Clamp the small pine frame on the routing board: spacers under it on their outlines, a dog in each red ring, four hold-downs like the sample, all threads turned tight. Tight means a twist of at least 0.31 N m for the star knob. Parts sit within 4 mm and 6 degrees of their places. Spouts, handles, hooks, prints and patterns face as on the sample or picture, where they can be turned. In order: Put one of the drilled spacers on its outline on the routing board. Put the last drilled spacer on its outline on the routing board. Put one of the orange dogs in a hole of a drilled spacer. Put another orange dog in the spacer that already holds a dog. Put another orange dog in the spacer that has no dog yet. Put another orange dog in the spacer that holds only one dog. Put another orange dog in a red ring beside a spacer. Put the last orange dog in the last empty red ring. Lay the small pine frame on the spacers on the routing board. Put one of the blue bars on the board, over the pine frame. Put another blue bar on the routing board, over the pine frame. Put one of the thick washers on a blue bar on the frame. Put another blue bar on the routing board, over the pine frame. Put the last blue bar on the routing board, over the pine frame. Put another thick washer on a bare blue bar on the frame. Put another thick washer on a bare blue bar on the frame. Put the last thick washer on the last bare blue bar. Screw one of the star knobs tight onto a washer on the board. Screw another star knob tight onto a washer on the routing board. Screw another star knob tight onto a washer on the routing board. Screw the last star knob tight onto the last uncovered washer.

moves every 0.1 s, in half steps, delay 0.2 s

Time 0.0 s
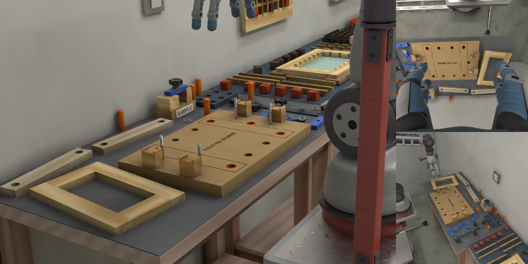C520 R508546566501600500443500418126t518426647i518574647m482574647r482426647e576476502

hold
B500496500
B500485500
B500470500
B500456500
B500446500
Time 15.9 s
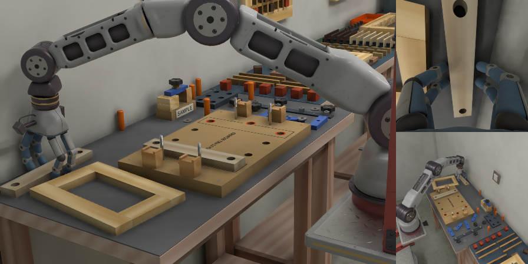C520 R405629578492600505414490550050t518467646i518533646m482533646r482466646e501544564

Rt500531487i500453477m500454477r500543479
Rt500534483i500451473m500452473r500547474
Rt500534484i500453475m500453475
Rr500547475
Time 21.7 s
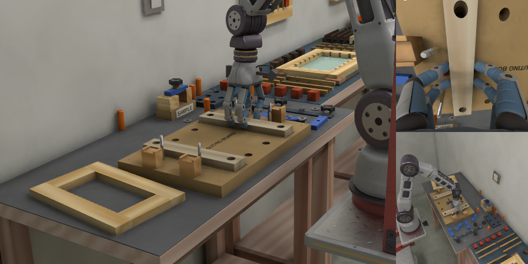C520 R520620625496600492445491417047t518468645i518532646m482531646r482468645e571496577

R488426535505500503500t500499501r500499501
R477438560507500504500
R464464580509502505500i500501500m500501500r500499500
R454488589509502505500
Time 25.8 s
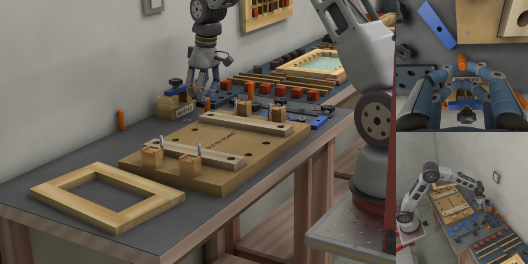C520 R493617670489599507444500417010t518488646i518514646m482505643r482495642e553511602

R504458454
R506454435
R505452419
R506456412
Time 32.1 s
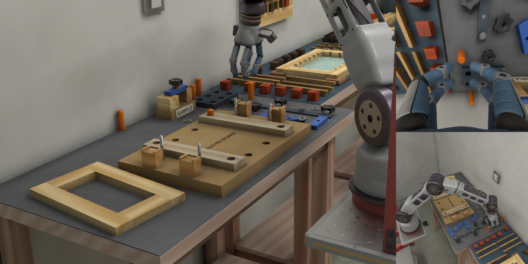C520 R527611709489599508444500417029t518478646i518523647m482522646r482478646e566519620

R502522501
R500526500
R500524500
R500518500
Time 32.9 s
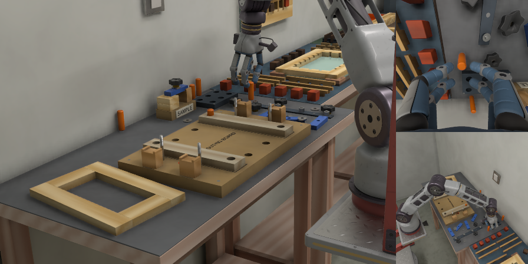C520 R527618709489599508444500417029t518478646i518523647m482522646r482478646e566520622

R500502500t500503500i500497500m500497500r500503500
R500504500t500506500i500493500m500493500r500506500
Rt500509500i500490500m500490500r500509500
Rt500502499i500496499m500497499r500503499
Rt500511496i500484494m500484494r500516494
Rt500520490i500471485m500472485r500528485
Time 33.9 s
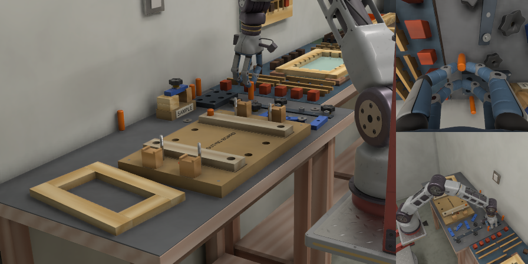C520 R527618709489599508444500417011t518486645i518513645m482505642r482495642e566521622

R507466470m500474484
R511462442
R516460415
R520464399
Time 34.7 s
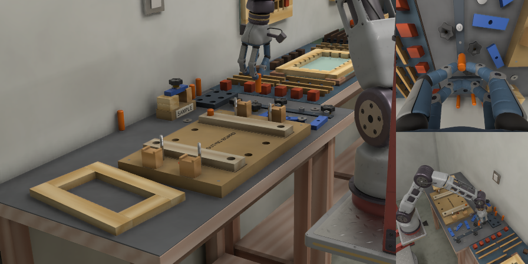C520 R532606686489599508444501417010t518487645i518513645m482505642r482495642e572505602

R520470391
R517472389
R515474388
R510476388
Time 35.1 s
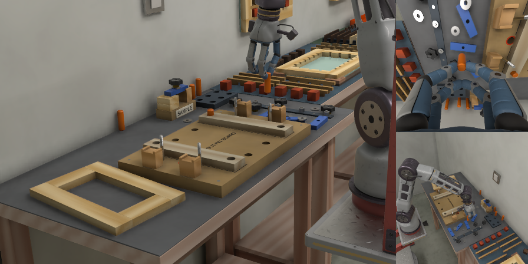C520 R536600663489599509444501417010t518487645i518513645m482505642r482495642e579495582

R506480387
R503484386
R500490386
R498500390
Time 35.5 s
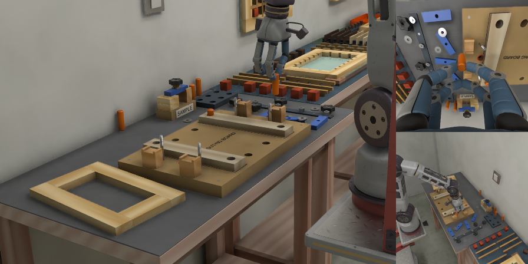C520 R538595639489599509444501417010t518487645i518513645m482505642r482495642e588491561

R497526408
R498550431
R499554463
R499542488
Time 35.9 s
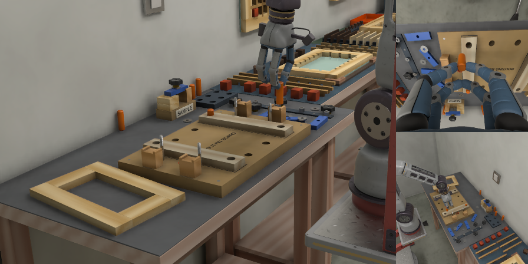C520 R538595619489599509444501417010t518487645i518513645m482505642r482495642e598491547

R500524500
hold
R500500500
hold
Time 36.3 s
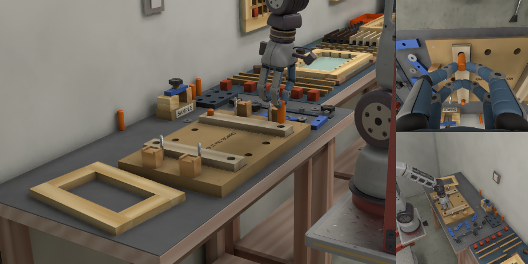C520 R538605612489599508444501417010t518487645i518513645m482505642r482495642e597491548

hold
R499502502
R500504504501500503500
R500510504
R500516500
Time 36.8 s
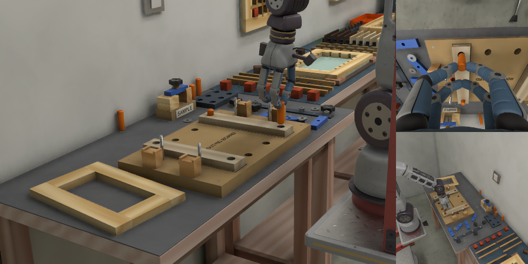C520 R538605612489599508444501417010t518487645i518513645m482505642r482495642e597491549

R498520499
R500516500
R500510500
hold
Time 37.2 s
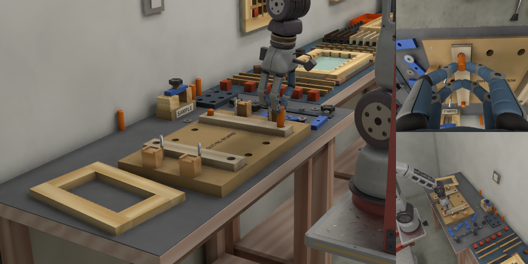C520 R538609613488599508444500417010t518487645i518513645m482505642r482495642e596491550

R500500500
hold
Rt500529483i500460473m500469478r500530479
R498502499t500531480i500457469m500466474r500533475
R499506497t500532480i500456468r500534474
R499514497
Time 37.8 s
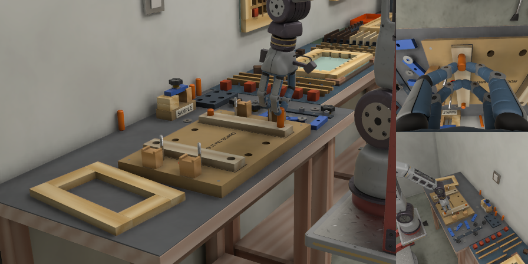C520 R538609613488599508444500417010t518487645i518513645m482505642r482495642e595491551

R501522498
R500530500
R500534500
R500534500
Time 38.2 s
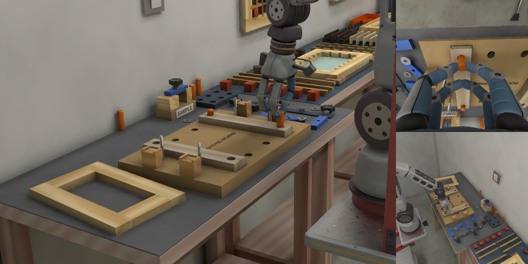C520 R538612612488599508444500417010t518487645i518514645m482504642r482495642e594490552

R500528500
R500516500
hold
hold
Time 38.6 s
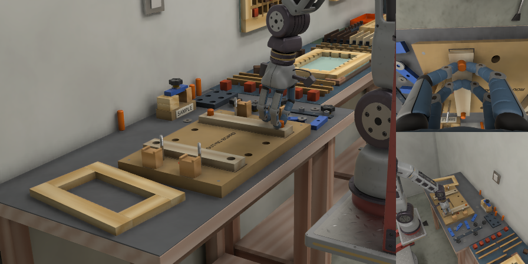C520 R538618612488599508444500417010t518488645i518513645m482504642r482495642e590491556

R500506500t500517492i500474488m500481489r500519489
R500502500t500500499i500499500m500499500r500501500
Rt500499500i500500501m500501500r500499500
Ri500501500
Rt500501500m500500499r500500499
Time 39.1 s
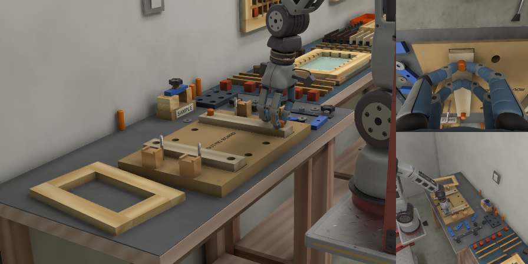C520 R538618612489599508444500417012t518486645i518514645m482505643r482494642e590491556

R500500500t500500499i500501500
R501486498t500496500i500505500m500504500r500496500
R499468502500502500500t500492501i500508501m500511503r500490503
R494442511499510502500t500492501m500512503r500488503
R486430526495520504500t500496501i500503501m500510503r500490503
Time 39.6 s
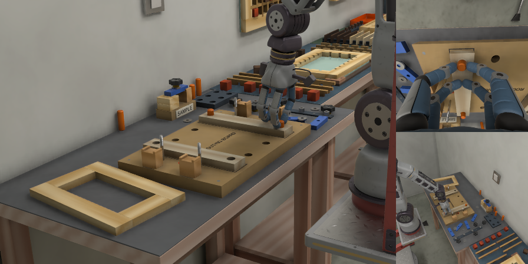C520 R538617612488599508444500417017t518483645i518517645m482508643r482492642e591491555

R475442550492538507500t500500501m500506502r500494502
R464470576488554509500m500504501r500496501
R458492586488562509500
R458502586486564509500
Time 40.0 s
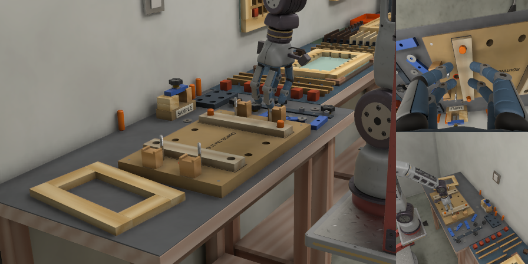C520 R536605616487599507435497424030t518477646i518522646m482519646r482481646e593490552

R457508584485566510500
R459510585485566510500
R459510585484564509500
R459510585484564509500
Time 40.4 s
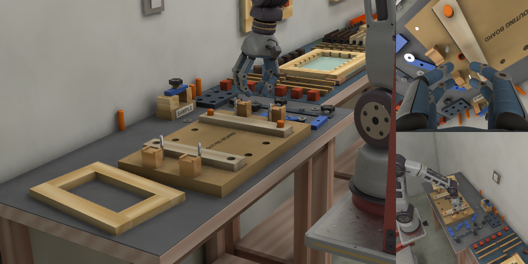C520 R526604636483598504407485466028t518478647i518522646m482522647r482478646e583492568

R459508585484564509500
R459508585483564507500
R459510585481564506500
R459510585480564507500
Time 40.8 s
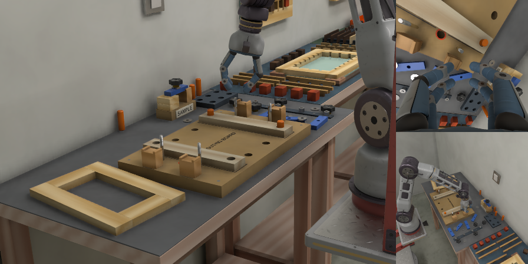C520 R517606653478598501403478514028t518478647i518522646m482522647r482478646e574497584

R459510585480564507500
R459510585478562507500
R460508583478562504500
R459508585478564504500
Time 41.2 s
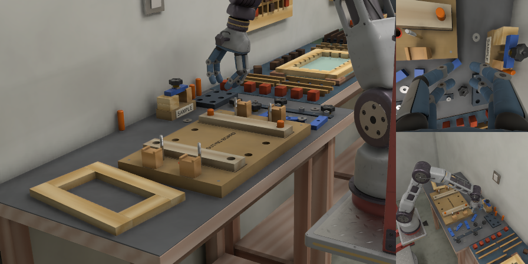C520 R508608671474597498422480559028t518478647i518522646m482522647r482478646e567505599

R458510586478562504500
R457512588478558504500
R458512586482546504500
R459512580489532503500
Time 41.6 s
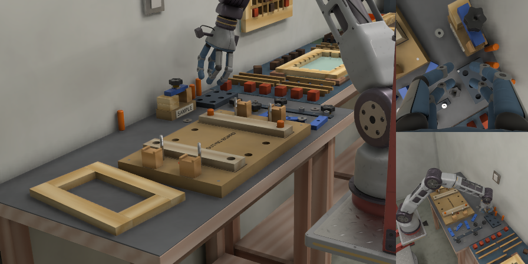C520 R500609689470595494457492590028t518478647i518522646m482522647r482478646e560517615

R470514561495518502500
R482516538
R493510517
hold
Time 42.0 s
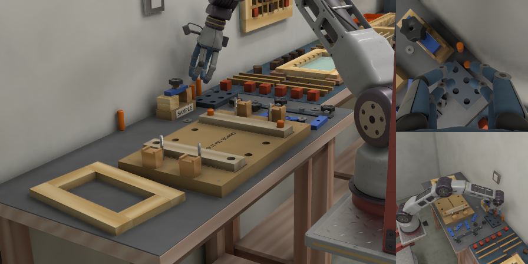C520 R491612705467594493481501598028t518478647i518522646m482522647r482478646e554532628

hold
hold
R501512498
R503526499
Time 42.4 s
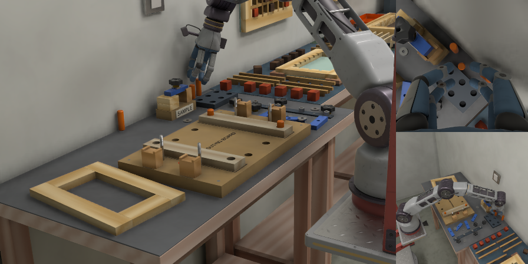C520 R490613708467594493481501598028t518478647i518522646m482522647r482478646e553534630

R503534499
R500530500
R500518500
R500508500
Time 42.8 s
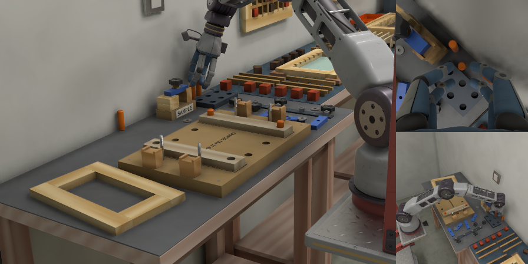C520 R491618707467594493481500598028t518478647i518522646m482522647r482478646e553535630

hold
hold
R500500500t500504500i500497500m500497500r500503500
R500502500t500507500i500493500m500493500r500506500
Rt500510500i500491500m500490500r500509500
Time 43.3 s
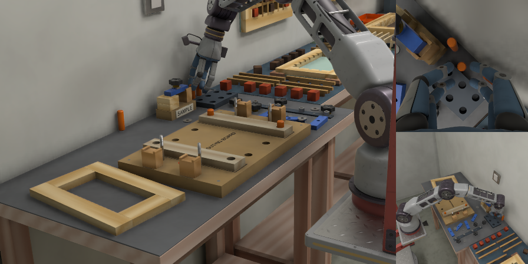C520 R491620707467594493481500598028t518478647i518522646m482522647r482478646e553536631

Rt500505500i500495500m500495500r500506500
Ri500498500m500495500r500504500
Rt500502499m500499500r500501500
Rt500513495i500483493m500485493r500514494
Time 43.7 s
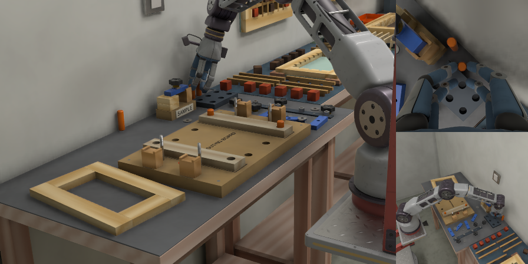C520 R491620707467594493481500598015t518485647i518516647m482514647r482485646e553536631

R500498500t500522489i500469484m500472484r500527485
R500490500t500528484i500461476m500466478r500533479
R500476500m500472482r500528482
R500452500i500461476
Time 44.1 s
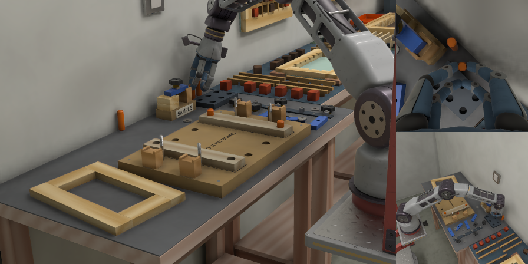C520 R491620707467594493481500598012t518487647i518515646m482505643r482494643e553536631

R500432496500498500500
R500412479501492498500
R499408456501486498500
R497428426501480498500
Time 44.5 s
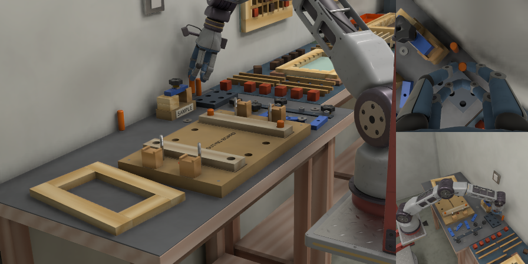C520 R491611707467594493481500598010t518488646i518515646m482504642r482494643e554533629

R497458401501478498500
R494480388499476497500
R498490385499476497500
R496496384499476497500
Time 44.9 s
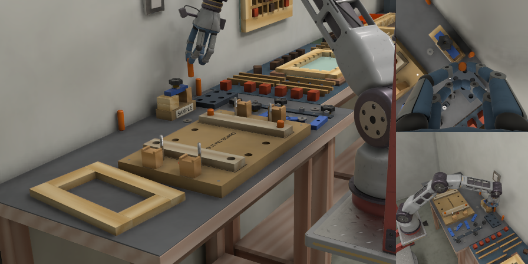C520 R491597696469595491470500596010t518488646i518515646m482504642r482494643e556521618

R497496383500476500500
R495498384498476499500
R494498385498476499500
R488502387498476499500
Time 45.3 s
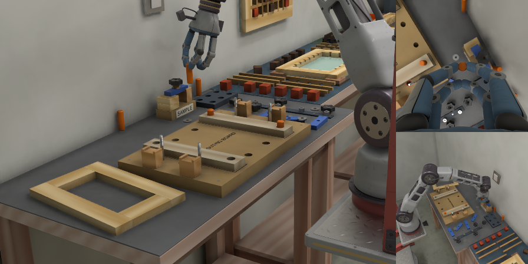C520 R490595668472595485453500588010t519488646i518515646m482504642r482494643e559509603

R482506386498476499500
R474510388497476501500
R467514392499476502500
R462520393499476502500
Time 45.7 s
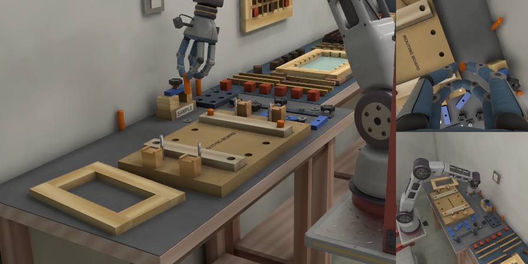C520 R488596644476595480438500578010t519488646i518515646m482504642r482494643e561502590

R457522395497476501500
R454522396497476501500
R454524396497478501500
R458524400497484501500
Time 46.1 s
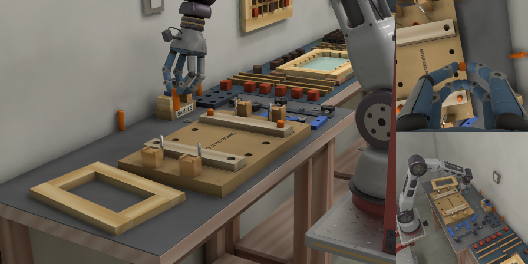C520 R480600621479595476425500566010t519488646i518515646m482504642r482494643e559500581

R461524411497490501500
R472520435
R482520461499498502500
R493512483
